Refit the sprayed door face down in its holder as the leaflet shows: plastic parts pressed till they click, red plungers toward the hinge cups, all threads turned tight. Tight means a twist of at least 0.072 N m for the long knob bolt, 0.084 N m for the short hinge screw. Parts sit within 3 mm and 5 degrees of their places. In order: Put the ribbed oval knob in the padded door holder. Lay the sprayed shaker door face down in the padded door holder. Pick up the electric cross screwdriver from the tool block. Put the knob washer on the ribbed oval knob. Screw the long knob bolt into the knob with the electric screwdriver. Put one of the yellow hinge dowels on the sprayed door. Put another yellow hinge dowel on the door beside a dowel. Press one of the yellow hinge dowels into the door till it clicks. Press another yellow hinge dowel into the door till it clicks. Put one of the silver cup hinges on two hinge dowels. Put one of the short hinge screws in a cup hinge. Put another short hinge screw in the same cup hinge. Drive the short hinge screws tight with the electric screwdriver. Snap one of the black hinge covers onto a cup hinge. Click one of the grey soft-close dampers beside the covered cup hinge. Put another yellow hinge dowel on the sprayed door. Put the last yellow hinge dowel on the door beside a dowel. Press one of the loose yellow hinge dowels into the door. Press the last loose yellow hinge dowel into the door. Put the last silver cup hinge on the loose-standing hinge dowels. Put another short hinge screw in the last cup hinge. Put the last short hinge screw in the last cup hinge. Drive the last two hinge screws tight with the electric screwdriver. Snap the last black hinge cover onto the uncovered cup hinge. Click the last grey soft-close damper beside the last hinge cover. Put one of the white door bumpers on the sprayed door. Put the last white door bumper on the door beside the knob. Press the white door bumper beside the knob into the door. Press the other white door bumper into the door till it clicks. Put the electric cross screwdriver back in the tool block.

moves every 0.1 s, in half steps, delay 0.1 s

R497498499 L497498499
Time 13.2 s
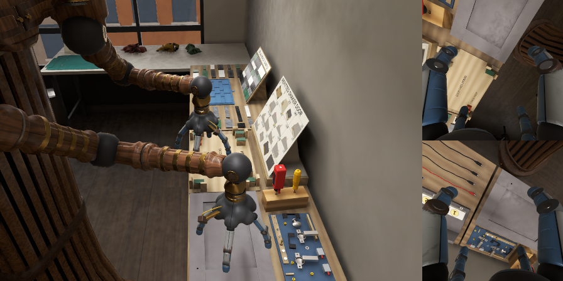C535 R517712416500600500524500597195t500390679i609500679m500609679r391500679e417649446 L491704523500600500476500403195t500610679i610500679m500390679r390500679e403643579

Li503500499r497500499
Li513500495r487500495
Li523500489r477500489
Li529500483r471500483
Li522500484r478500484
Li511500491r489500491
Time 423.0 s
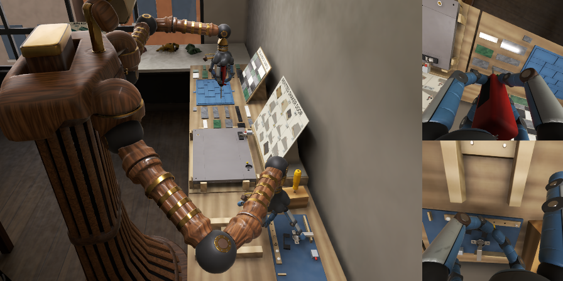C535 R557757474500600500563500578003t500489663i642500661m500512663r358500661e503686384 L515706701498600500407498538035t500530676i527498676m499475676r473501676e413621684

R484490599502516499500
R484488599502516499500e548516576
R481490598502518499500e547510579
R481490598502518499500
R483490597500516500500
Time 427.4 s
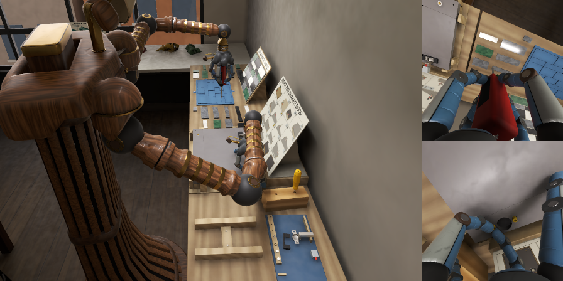C535 R544758555499600500592501539003t500489663i642500661m500511663r358500661e528696452 L515706701498600500407498538035t500530676i527498676m499475676r473501676e413621684

Rt500497500m500503500
Rt500496500i502500498m500504500r498500499
R497498499i503500497r497500498
Rt500498500r497500497
Ri505500496
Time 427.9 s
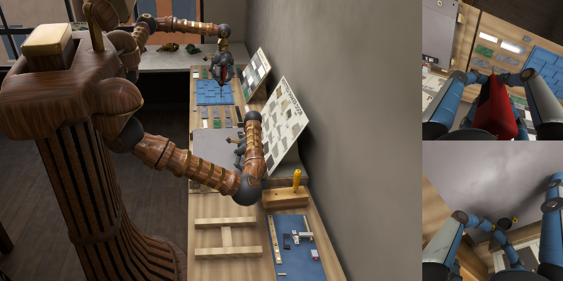C535 R544758555499600500592501539011t500485663i641500662m500516663r357500660e528696452 L515706701498600500407498538035t500530676i527498676m499475676r473501676e413621684

hold
Rr499500499
hold
R499488496
R499472496
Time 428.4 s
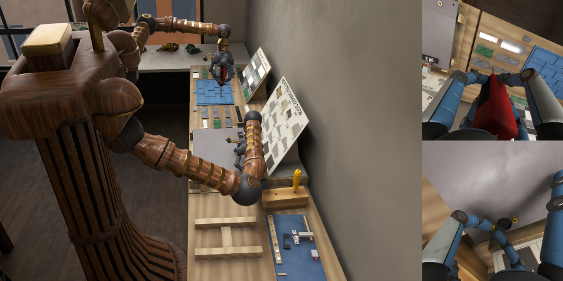C535 R544758555499600500592501539012t500484663i646500658m500516663r354500658e528696452 L515706701498600500407498538035t500530676i527498676m499475676r473501676e413621684

R496456499
R489446504e515474514
R479446512e515472520
R469456519e514472527
R466470523e516468526
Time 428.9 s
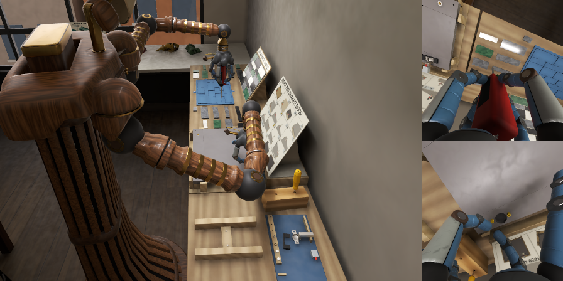C535 R542746557500600500592500539012t500484663i646500657m500516663r354500658e531691453 L515706701498600500407498538035t500530676i527498676m499475676r473501676e413621684

R472478516e515468520
R484486508e509478514
R492492501
R497498497
hold
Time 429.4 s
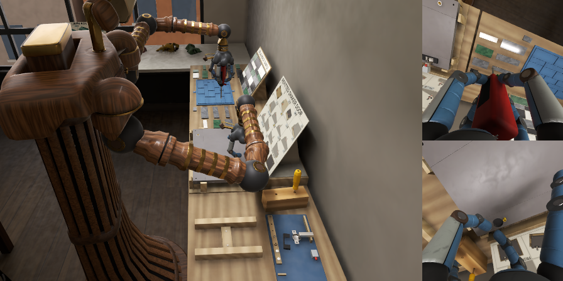C535 R537742560500600500592501539012t500484663i646500657m500516663r354500658e534685457 L515706701498600500407498538035t500530676i527498676m499475676r473501676e413621684

hold
Rt500503501i495500504m500500502r505500504
Rt500515502i473501519m500501508r527501519
Rt500531502i429503533m500508520r570503533
Rt500538496i405504527m499510521r594503527
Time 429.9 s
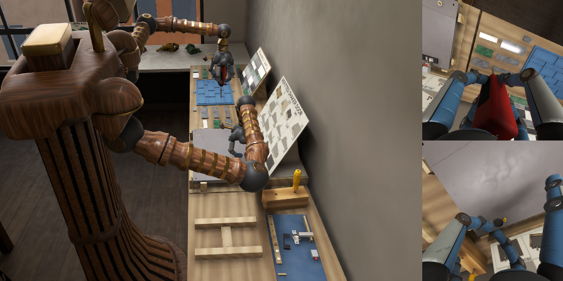C535 R537742560499600500592501539004t500494666i629501670m500518670r371500670e534685457 L515706701498600500407498538035t500530676i527498676m499475676r473501676e413621684

Ri416504512m499510514r584503512
Rm499508506
Rt500503498
Rt500501499i493500498m500500499r508500498
Rt500494505i488498490m500488490r511499490
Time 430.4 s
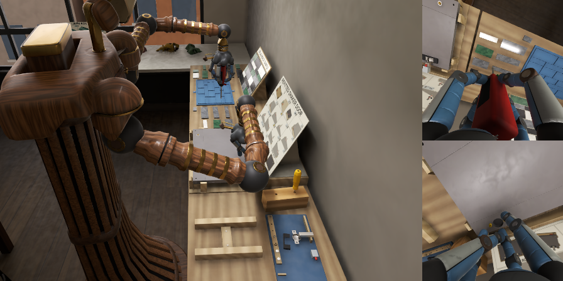C535 R537742560499600500592501539000t500525663i534505690m499534690r466504690e534685457 L515706701498600500407498538035t500530676i527498676m499475676r473501676e413621684

Rt500488509i494496471m501493471r506497470
Rt500483512i503496452m501502452r501497452
Rt500483511i511497459m501504456r489498456
Rt500482511m501495463r487499475
Rt500492504i507499494m500504488
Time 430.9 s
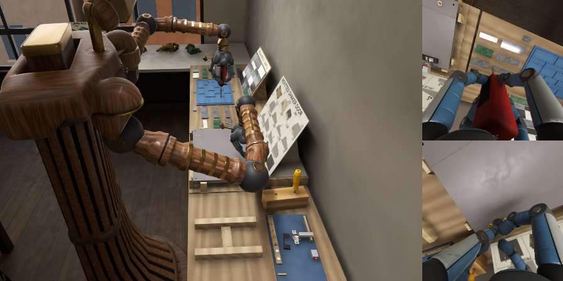C535 R537742560499600500592501539002t500509674i529500639m500531640r472501637e534685457 L515706701498600500407498538035t500530676i527498676m499475676r473501676e413621684

Rt500492504i504500496m500503496r496500497
Rt500494504i502500496m500503498
R499500498500496500500
R504502499500488500500
R510504499502480499500
